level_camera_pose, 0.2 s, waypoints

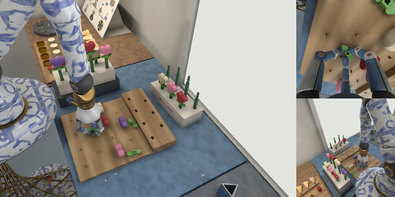R -191 764 576, 1 100 0, 88 -1 47, 21, tips 0 -18 147, 17 10 148, -16 9 147. Base. Camera 792, 2 71 70, 100 -4 0
R452691394501600500588499547021t500500500i500500500m500500500 B500500500

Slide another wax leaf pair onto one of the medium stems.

R452691394501600500588499547002t500505500i500500499m506497499
